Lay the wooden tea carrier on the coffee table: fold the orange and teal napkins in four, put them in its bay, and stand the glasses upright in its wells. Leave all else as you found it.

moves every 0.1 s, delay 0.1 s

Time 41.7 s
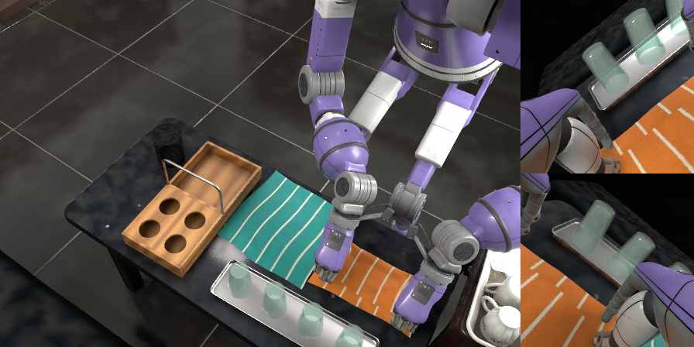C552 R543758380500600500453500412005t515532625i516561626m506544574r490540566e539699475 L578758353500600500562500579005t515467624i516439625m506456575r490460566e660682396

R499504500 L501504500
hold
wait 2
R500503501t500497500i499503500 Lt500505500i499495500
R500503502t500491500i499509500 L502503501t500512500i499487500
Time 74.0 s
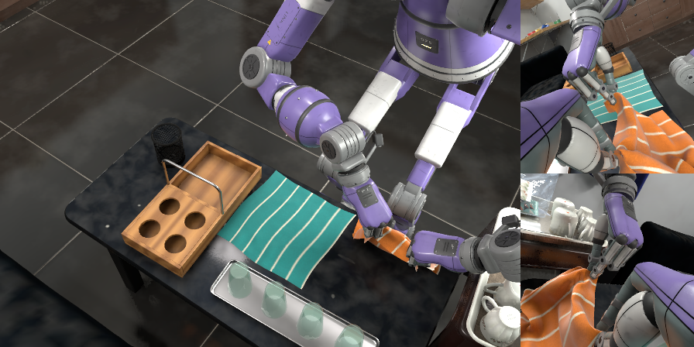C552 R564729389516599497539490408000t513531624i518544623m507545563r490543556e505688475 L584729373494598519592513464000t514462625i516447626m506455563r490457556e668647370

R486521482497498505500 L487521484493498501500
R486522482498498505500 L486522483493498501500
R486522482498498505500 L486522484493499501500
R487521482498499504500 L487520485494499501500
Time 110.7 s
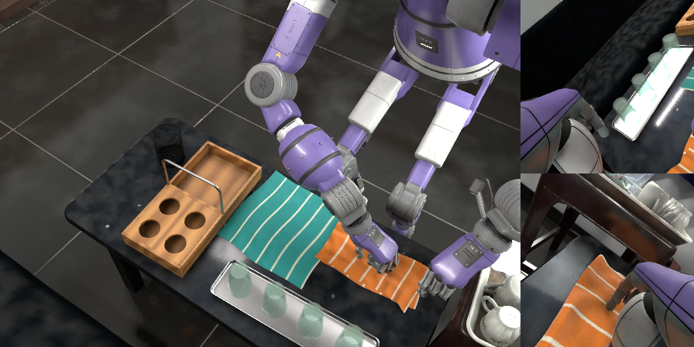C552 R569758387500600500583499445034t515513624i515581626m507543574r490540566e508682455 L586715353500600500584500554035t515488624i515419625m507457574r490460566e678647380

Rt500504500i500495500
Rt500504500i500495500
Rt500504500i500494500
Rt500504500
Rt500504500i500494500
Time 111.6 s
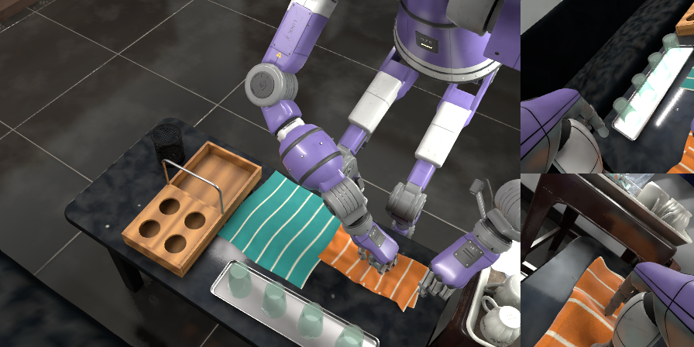C552 R569758387501600499583499445024t515519624i515573626m507543574r490540566e509682455 L586715353500600500584500554035t515488624i515419625m507457574r490460566e678647380

Rt500504500i501492499
R498505502t500505500i501493500
Ri501495500
Rt500505500i500495500
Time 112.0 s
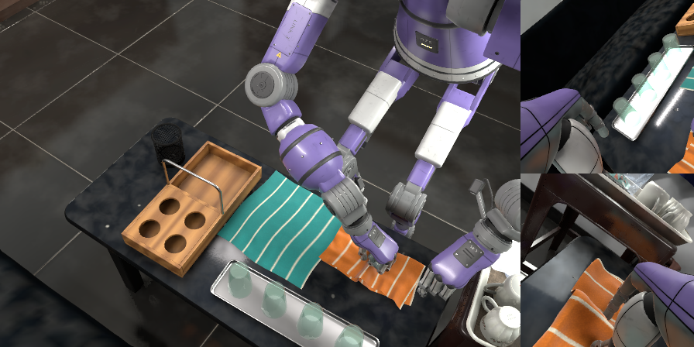C552 R569758387500600500583500445017t515522624i515565625m507543574r490540566e509682455 L586715353500600500584500554035t515488624i515419625m507457574r490460566e678647380

Rt500505500i501494500
Rt500506500i501494500
Rt500506500i501494500
Rt500506500i501493500
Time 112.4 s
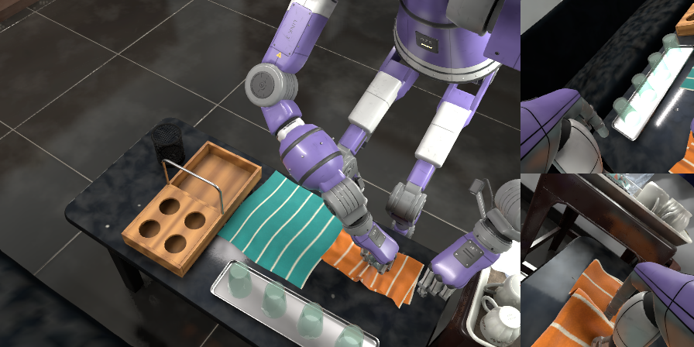C552 R569758387500600499583499445010t515527625i516560626m507543574r490540566e509682455 L586715353500600500584500554035t515488624i515419625m507457574r490460566e678647380

Rt500506500i500493500
R498505502t500506500i501492499
Rt500506500i500497499
Rt500506500
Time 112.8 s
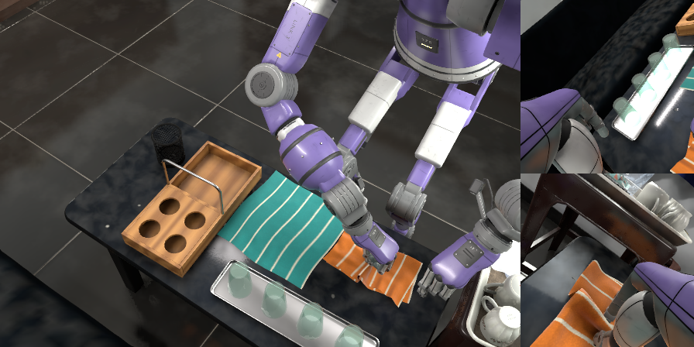C552 R569758387500600500583500445000t515533625i516553626m507543574r490540566e509682455 L586715353500600500584500554035t515488624i515419625m507457574r490460566e678647380

R499504501t500504499i500497499
Rt501510497i502489497m500500498r500500499
Rt502515494i503483493m500500497r500500497
Rt502517494i503482493m500500497
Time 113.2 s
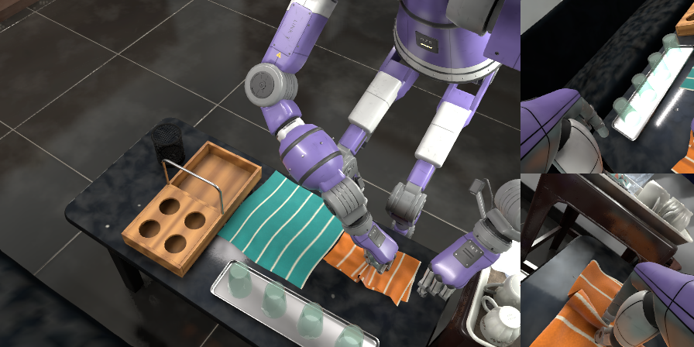C552 R569758387500600500583500445000t515536625i517552626m507543574r490540565e509682454 L586715353500600500584500554035t515488624i515419625m507457574r490460566e678647380

Rm500500497r500500497
R499503502m500500497r500500497
Rt502519494i502483492m500500497
Ri502482492m500500497r500500497
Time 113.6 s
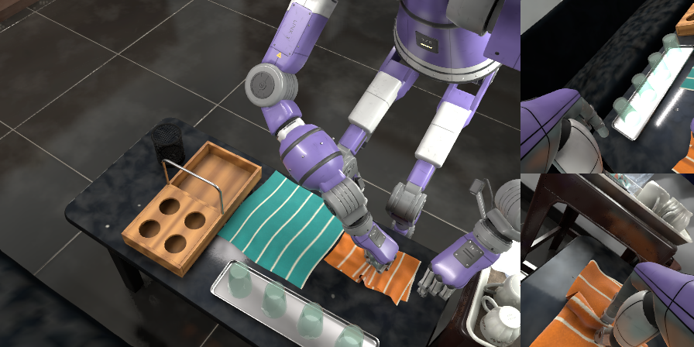C552 R569758387500600500583500445000t515535625i519549625m507543570r490540562e509682454 L586715353500600500584500554035t515488624i515419625m507457574r490460566e678647380

Rm500500497
Rm500500497r500501497
R498497501m500500497
R498482502r500501498
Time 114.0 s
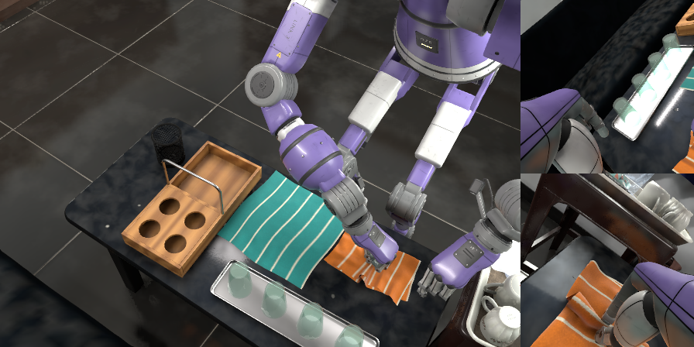C552 R569758387500600500583500445000t514536625i517550625m507543566r490541558e509682455 L586715353500600500584500554035t515488624i515419625m507457574r490460566e678647380

R498466501m500501498r500501499
R497457502r500501499
R494456504m500501499r500501499
R488457507m500501499
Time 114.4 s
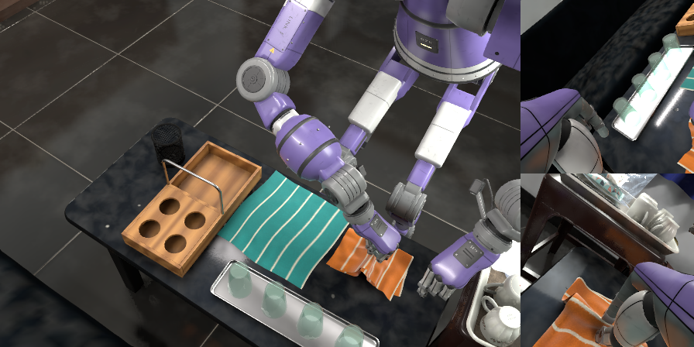C552 R568746388500600500583500445000t514536625i517550625m507544563r490542556e503679456 L586715353500600500584500554035t515488624i515419625m507457574r490460566e678646380

R479465512500500499500
R469478517
R462489521500500498500e470483527
R459495523
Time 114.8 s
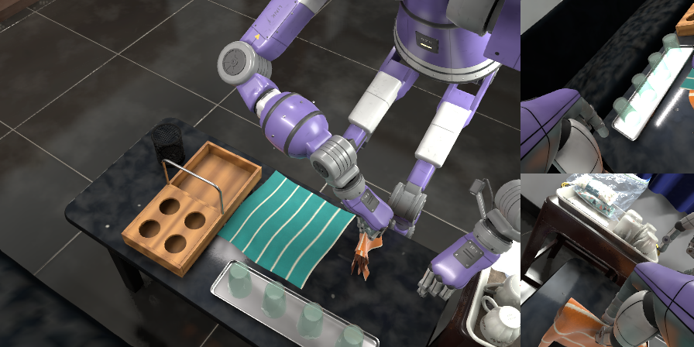C552 R560731393500600499583499445000t514536625i517550625m507545563r490543556e493673462 L586715353500600500584500554035t515488624i515419625m507457574r490460566e678646380

R458497523500499499500
R459498523500499499500
R459499523
R458499523500500499500
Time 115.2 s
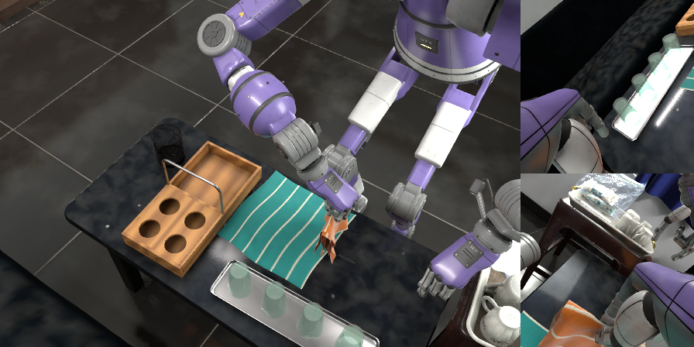C552 R542730403502600498584497445000t514536625i517550625m507545562r490543556e482666476 L586715353500600500584500554035t515488624i515419625m507457574r490460566e678646380

R459498522499499498500
R459498522
R460498522500500499500
R460498522500500499500
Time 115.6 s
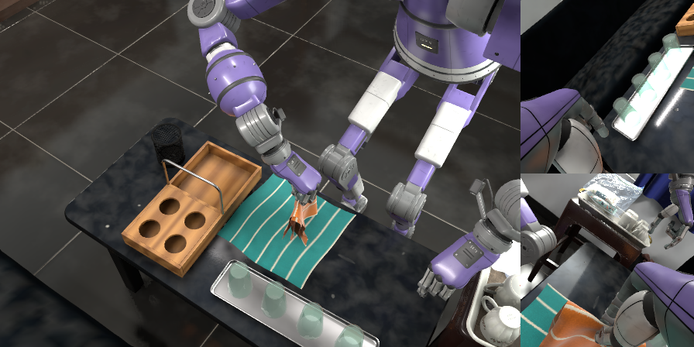C552 R525729413504600497584495446000t514536625i517550625m507545562r490543556e477659491 L586715353500600500584500554035t515488624i515419625m507457574r490460566e678646380

R464499520e496485521
R469499517500499499500e497487516
R474499514
R481500511
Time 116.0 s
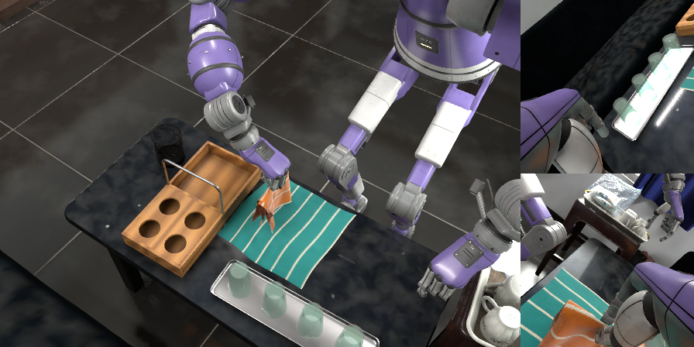C552 R509728422506600496584493446000t515536625i517550625m507545562r490543556e475653501 L586715353500600500584500554035t515488624i515419625m507457574r490460566e678646380

R487500507
hold
hold
hold
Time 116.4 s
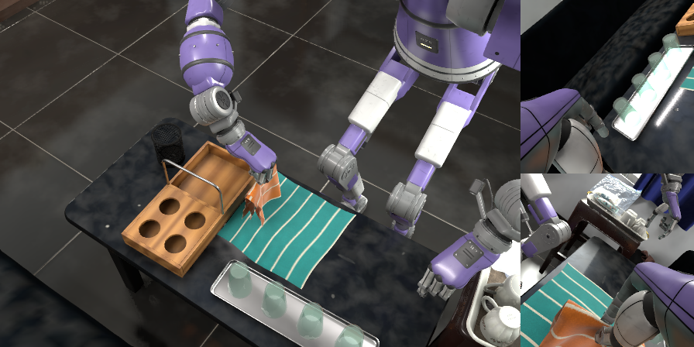C552 R503728425506600497584493447000t515536625i517550625m507545562r490543556e475651504 L586715353500600500584500554035t515488624i515419625m507457574r490460566e678647380

hold
hold
hold
hold
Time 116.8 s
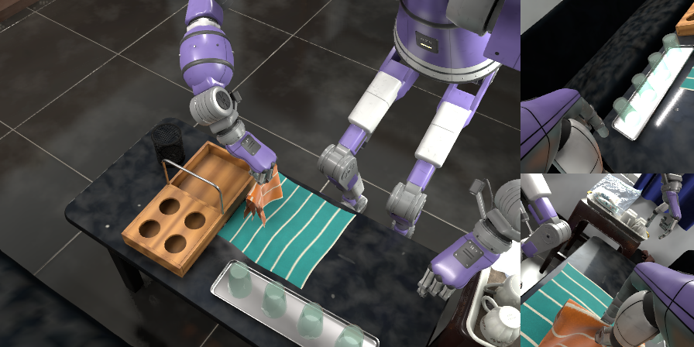C552 R503728425506600497584493447000t515536625i517550625m507545562r490543556e475651503 L586715353500600500584500554035t515488624i515419625m507457574r490460566e678647380

hold
hold
R488504507499500499500
R475508515498500498500
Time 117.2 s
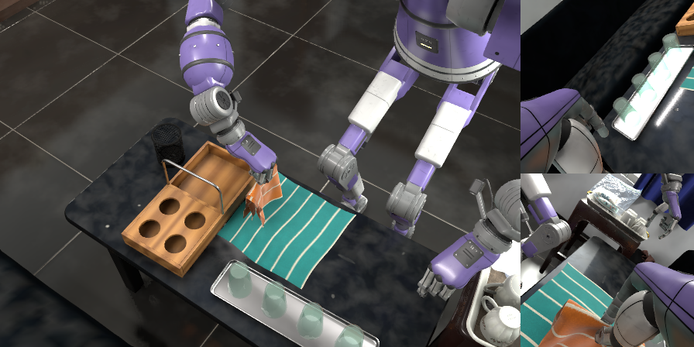C552 R503728425506600497584493447000t515536625i517550625m507545562r490543556e475651503 L586715353500600500584500554035t515488624i515419625m507457574r490460566e678647380

R467510520498501497500
R466512521498500497500
R466514521498500498500
R468515520498500497500
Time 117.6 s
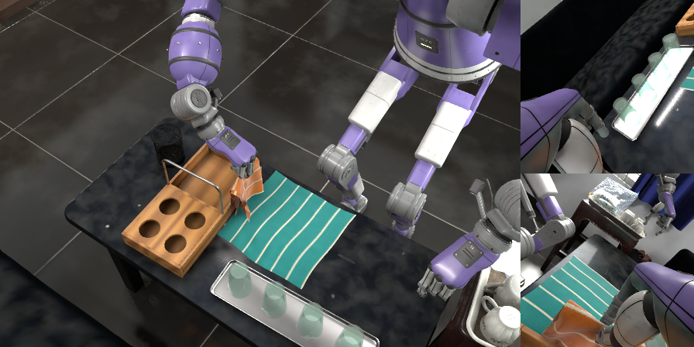C552 R491732433510599494584488447000t515536625i517550625m507545562r490543556e476651508 L586715353500600500584500554035t515488624i515419625m507457574r490460566e678647380

R472516518499500497500e501505497
R476517515499500498500
R478518513498500498500
R480520512498500497500
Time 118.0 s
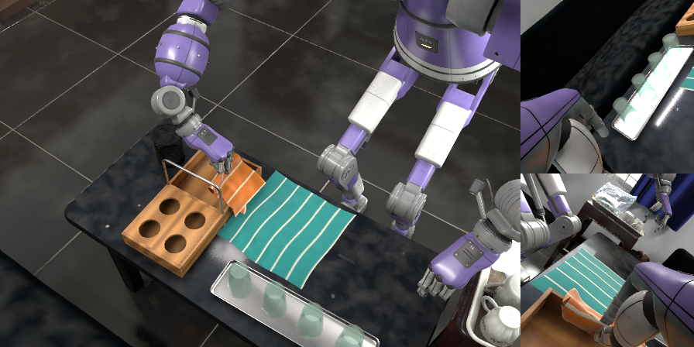C552 R479738440514599491583483447000t515536625i517550625m507545562r490543556e477653508 L586715353500600500584500554035t515488624i515419625m507457574r490460566e678647380

R482520511
R484518510499500499500
R486518509500500499500
R487517508500500499500
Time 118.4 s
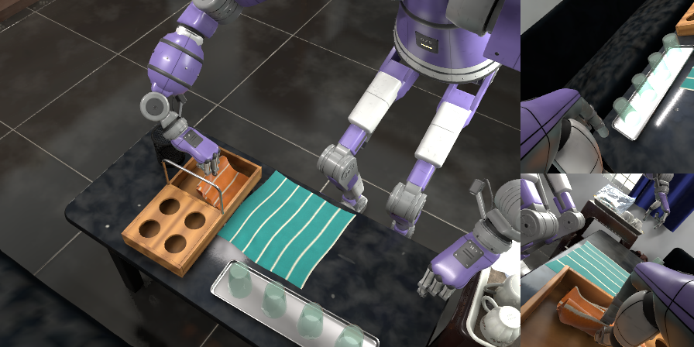C552 R471746445518598488582479447000t515536625i517550625m507545562r490543556e479660503 L586715353500600500584500554035t515488624i515419625m507457574r490460566e678647380

R489515506
R492512505500500500500
R495507503
hold
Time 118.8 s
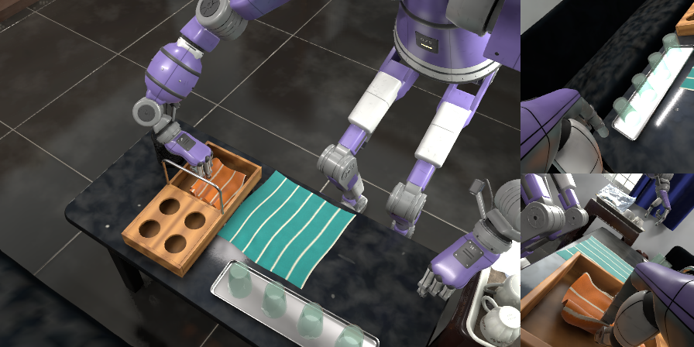C552 R467753448519597488582477448000t515536625i517550625m507545562r490543556e481665495 L586715353500600500584500554035t515488624i515419625m507457574r490460566e678647380

hold
hold
Rt502516494i503485493m500500501r500500501
Rt501506497i501497498m500499505r500499504
Rt501495499i499511500m500501507r500499505
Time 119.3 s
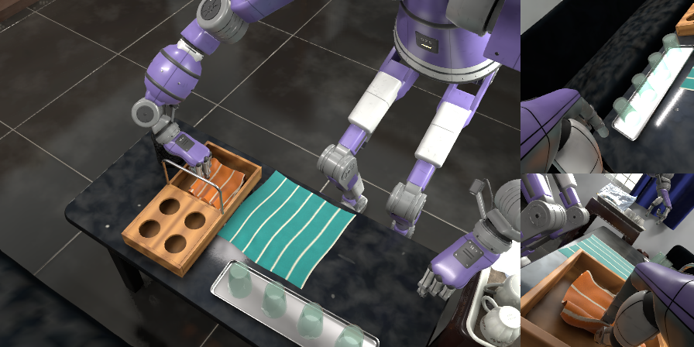C552 R466754449519597488582478448000t515536625i517550625m507545563r490543556e481666494 L586715353500600500584500554035t515488624i515419625m507457574r490460566e678647380

Rt500491500i498517501m500499509r500497507
Rt500489501i498517500m499499507r500498507
Rt500494501i499508500r500499505
Rt500498500m500500502
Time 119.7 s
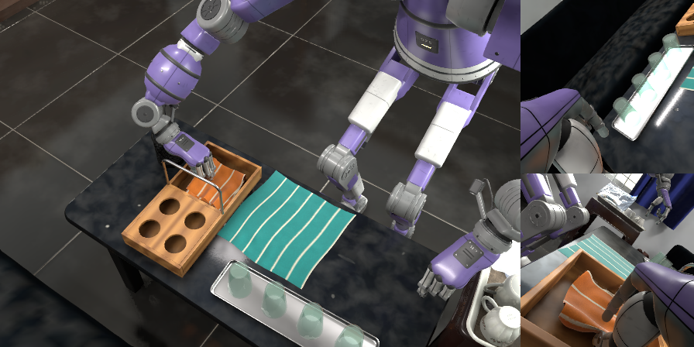C552 R466754449519598488582478447011t515529624i515565626m506544572r490540564e481666494 L586715353500600500584500554035t515488624i515419625m507457574r490460566e678647380

Ri500499500
hold
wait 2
R498490501501500502500 Lt500496500i500502500
R496479502503500504500 Lt500491499i500507499m500500498r500500499
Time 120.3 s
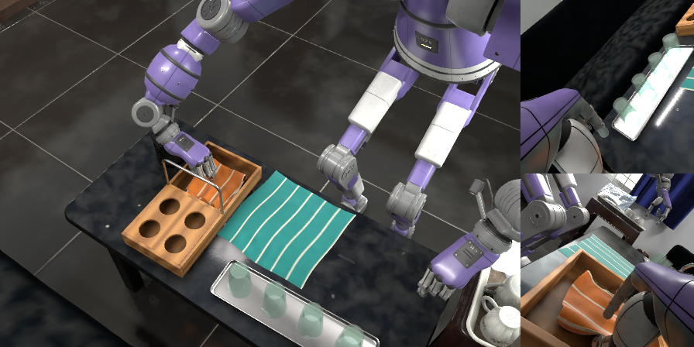C552 R466753449519598488582478447013t515527624i515567625m507544574r490540566e481666494 L586715353500600500584500554035t515488624i515419625m507457574r490460566e678647380

R497470502504501505500e488470529 Lt500497500i500502500m499500500r500499500
R500465500504503506500 Lt500501500r500500501
R505458497504505506500 Lm500500501r500500501
R510454494503508506500 L499501502
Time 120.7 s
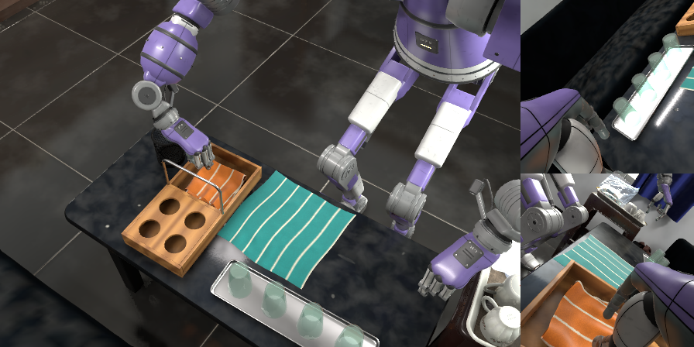C552 R465740449509599494582489444013t515527624i515567625m507544574r490540566e477655506 L586715353500600500584500554030t515484624i515422625m506457574r490460566e678647380

R515464491503515504500 L489505510500499500500
R519476489502522501500 L478509520500497500500
R523486487501527499500 L469512527500495500500
R524490486501528500500 L466513530500495500500
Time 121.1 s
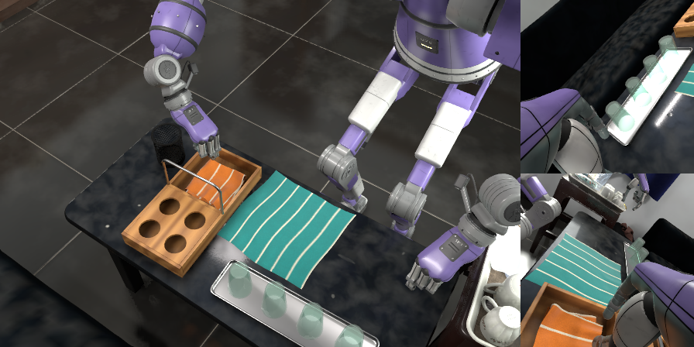C552 R471726445503600497566496425013t515527624i515567625m507544574r490540566e476642518 L580718358500600500583500556031t515485624i515422625m506457574r490460567e675655382

R523491486501527500500 L467512530500495500500
R521492487500525499500 L470512527500495500500
R519494488500522499500 L473511524500496500500
R518497489500520500500 L476510522500497500500
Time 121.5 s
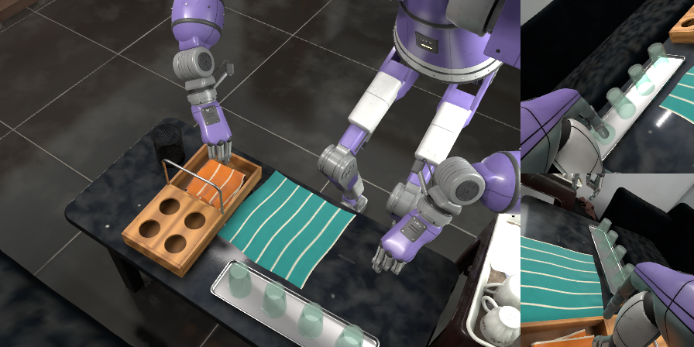C552 R480723440502600498533497405013t515527624i515567625m507544574r490540566e478636524 L566723371500600500578500562031t515485624i515422625m506457574r490460567e663676390

R517499489501519500500 L477509521500497500500e476522513
R517502489501520499500 L477510521500496500500e475520514
R518508488501521500500 L476511522500496500500
R519512487500522500500e506529496 L473511524500496500500
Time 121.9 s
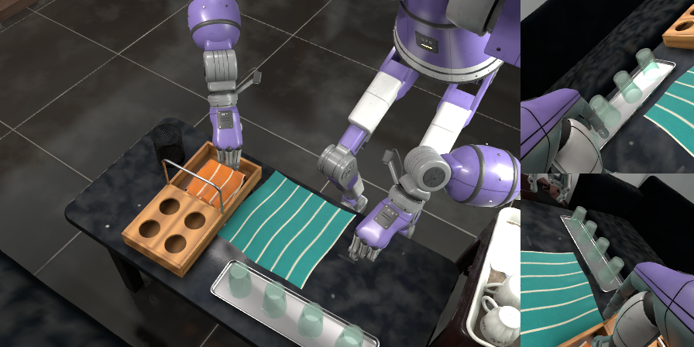C552 R488723435502600499504499400013t515527624i515567625m507544574r490540566e478637524 L556728380500600500575500566031t515485624i515422625m506457574r490460567e652686396

R520516486500525501500 L471512526500496500500
R522521485501528501500 L468513529500495500500
R521520484500527501500 L469512529500496500500
R518518487500524501500 L474510524499496500500
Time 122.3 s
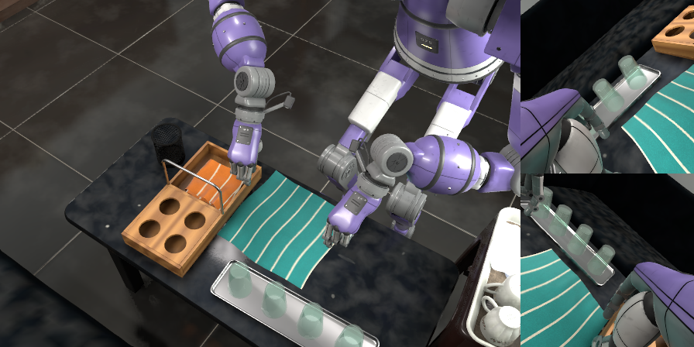C552 R497730429501600499468500405013t515527624i515567625m507544574r490540566e482653520 L544733392500600501570499571031t515485624i515422625m506457574r490460567e638695406

R515515490501519501500 L480508519
R510511493501513501500 L486507513500498500500e485503508
R506507495501508500500 L491504508
R503503498 L496501503
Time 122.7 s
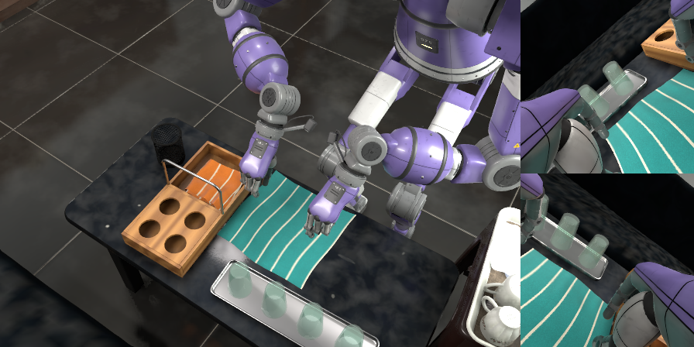C552 R503736425500600499445500416013t515527624i515567625m507544574r490540566e489669515 L536736399500600500567500574031t515485624i515422625m506457574r490460567e628698413

R501501500 L499500501
hold
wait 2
R500503500t500496500i500504500 L500504500
R500517500t500490500i500510500 L500517501500499500500
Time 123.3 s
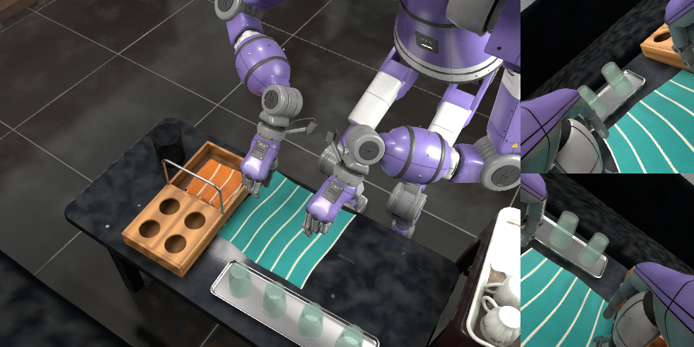C552 R503736424501600500444500417013t515527624i515567625m507544574r490540566e490670514 L535736400500600500567500574031t515485624i515422625m506457574r490460567e627698413

R501531500t500488500i500512500 L501531502
R500537500500499501500 L501537502500499500500
R500535500t500496500 L501535501500499501500
R500530501 L500530501500499501500
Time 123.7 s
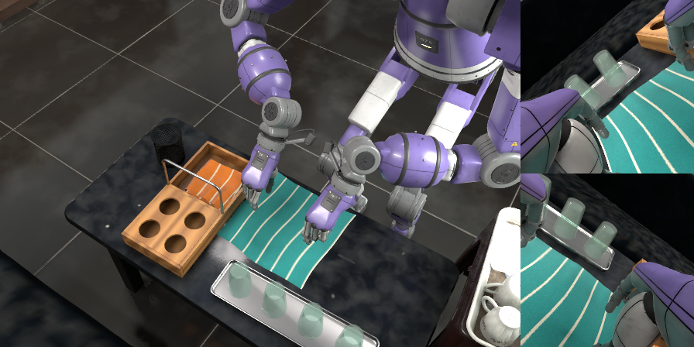C552 R503747424500600500445500417030t515516624i515578625m507544574r490540566e494675513 L535747400500600500566500575031t515485624i515422625m506457574r490460567e628699416

R500522500 L500523501
R500518500 L500518502
R500514500 L501514501
R500509500500499500500 L501509500
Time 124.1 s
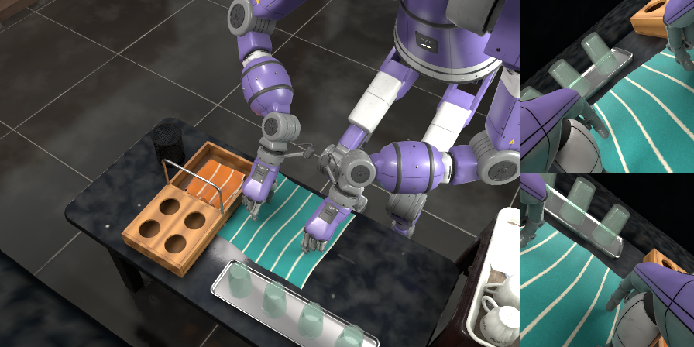C552 R503758424500600500445500416032t515515624i515579625m507544574r490540566e498679512 L536758401500600500566500575031t515485624i515422625m506457574r490460567e627699418

R501508501500499500500t501501500 L502509500
R501506502 L502507500
R501505502 L502506500
R500504501 L502505500i500499501
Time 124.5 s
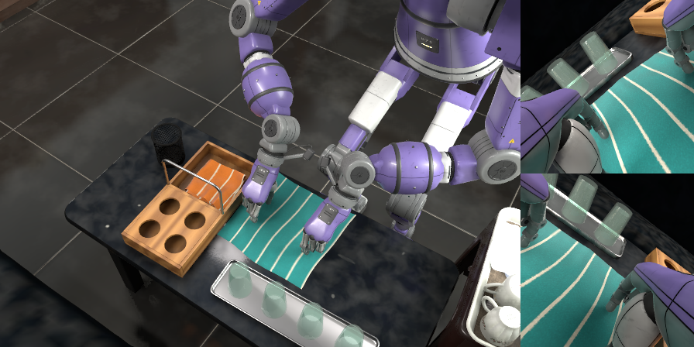C552 R503759424500600500446500416032t514514624i515579625m507544574r490540566e498679511 L535759401499600500566501575032t514486624i515422625m506457574r490460567e627699418

Rt501502501 Lt502498501
Rt502502501i500500501
L502505500i500498500
L502505500
Li500498500
Rt501504500i500496500 Lt501496500i500504500
Rt501505500i500494500 Lt501495500i500505500
R500504501 Li500506500
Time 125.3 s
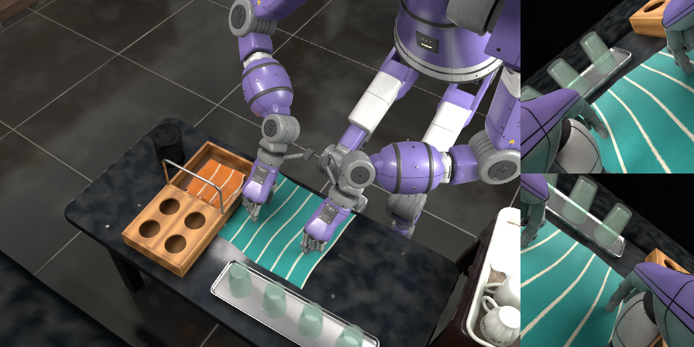C552 R503758424500600500446500416032t514514625i515578626m507544574r490540566e498679511 L535758401499600500566500575031t514485625i515422626m506457574r490460567e627699418

Ri500493500 L502504500t501494500i500506500
Rt500506499i500492499 Li501506500
Ri500491499 Lt501495500i501507500
Rt500505500 Lt500494500i500507500
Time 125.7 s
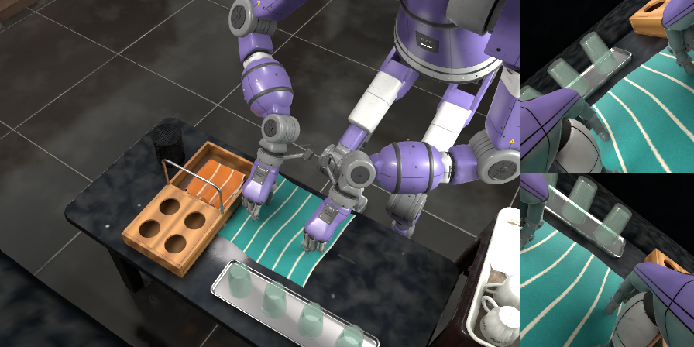C552 R503758424500600500446499416026t515518624i514573626m507544574r490540566e498679511 L535758401499600500566501575026t515483625i515427626m506457574r490460567e627699418

Rt501504500i501494500 L501505500i500507500
Rt501504500i501494500 Lt500494499i500507499
Rt501504500i501494500 Lt501493499i501508499
Rt500505500i500494500 Lt501493500i501507500
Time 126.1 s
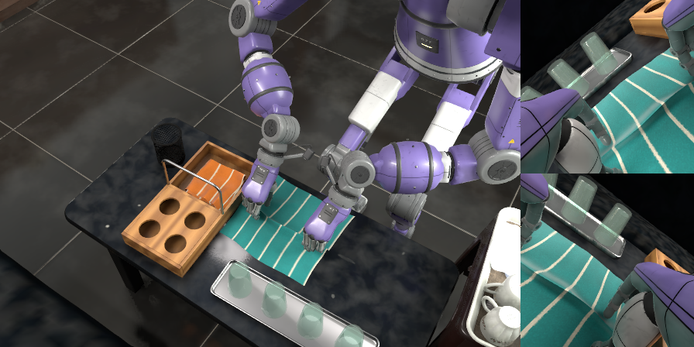C552 R503758424500600499446499416019t515521624i515568626m507544574r490540566e498679512 L535758401499600500566501575019t514479625i515434626m506457574r490460567e627699418

R501505502i500493499 L502504500i500505500
Rt500505500i501492499 Lt501494500i501505500
Rt500505500i501492499 L502505500t501493500i501507500
Ri501493500 Li501506500
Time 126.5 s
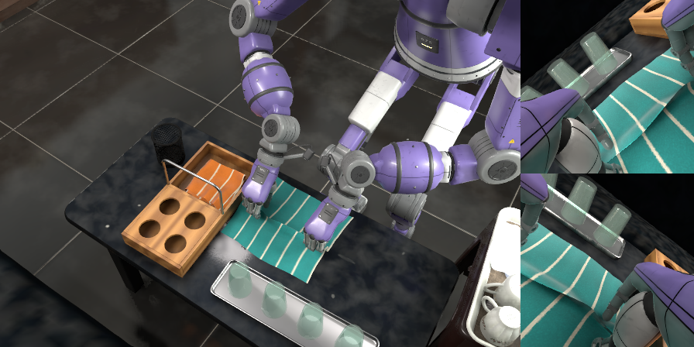C552 R503758424500600499446499416012t515526624i515563626m507544574r490540566e498679512 L535758401499600500566501575011t515475625i516440626m506457574r490460567e627699418

R500504501t501505500i501495500 Lt500492499i500506499
Rt501505500i501494500 L502505500t500492499i501508499
Rt500505500i501493500
Rt500505500i501493499 Li501505499
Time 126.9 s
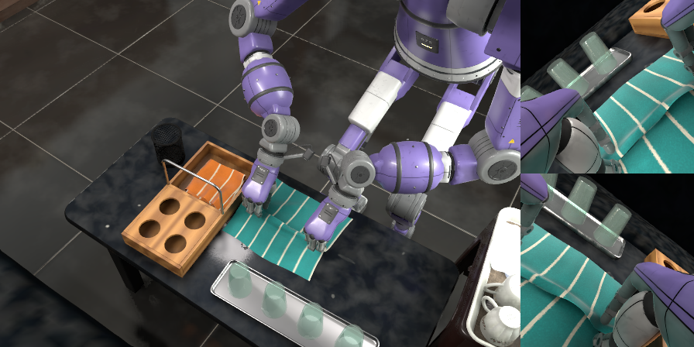C552 R503758424499600499446499416005t515530624i516558626m507544574r490540566e498679512 L535758401499600500566500575003t515469625i516447626m506457574r490460567e627699418

Rt500505500i501491498 Lt501493499i501505498
Rt500505500i501491498 L501504498t500493499
Rt500506500 Lt500492500i500501500
Rt501504499i501495498
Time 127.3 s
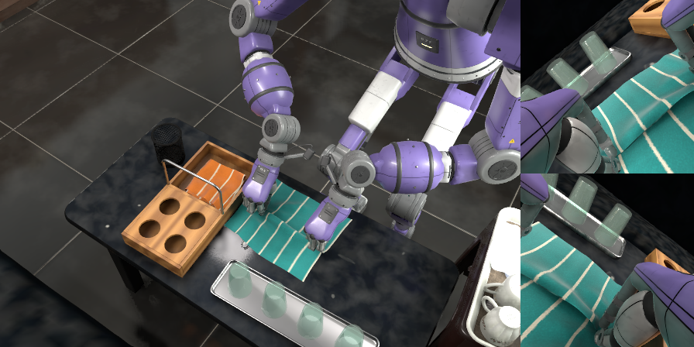C552 R503758424500600499446499416000t514535625i516552626m507544574r490540566e498679512 L535758401499600501566500575000t515466625i518453624m506457574r490460567e627699418

Rt501511497i502488496m500500498r500500498 Lt501492499
Rt502517494i503482493m500500497r500500497 Lt500489499
Rt502520493i503482492m500500497 Lt500488499
Rm500500497r500500497 L501504498
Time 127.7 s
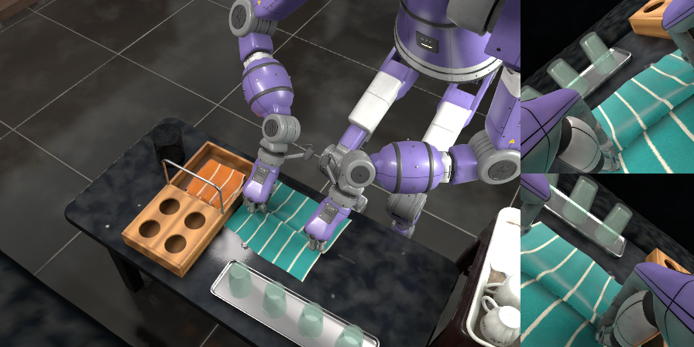C552 R504758424500600500446500416000t514537624i518545624m507544572r490540564e498679512 L535758401499600501566500575000t514464626i517452625m506457574r490460567e627699418

Rm500500497r500500497 Lt501489496i501505498r500500499
Rt503517494m500500497 Lt502483494i502512495m500500498r500500497
Rm500500497r500500497 Lt502477492i503517492m500500497
Rm500500497 Li503517492m500500497r500500497
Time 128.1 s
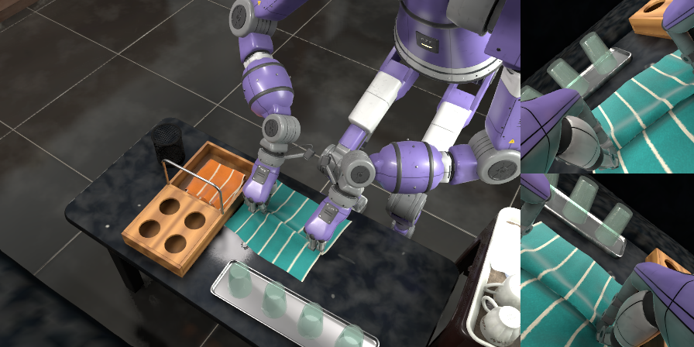C552 R504758424500600500446500416000t514537624i519545624m507544568r490540560e498679512 L535758401499600501566500575000t514461626i517452625m506457573r490460565e627699418

Rm500500497r500501497 Lm500500497r500500497
Rm500500497 Lm500500497r500500497
Rm500500497r500501498 Lt503478492m500500497r500500497
Rm500501498r500501499 L502503499m500500497r500500497
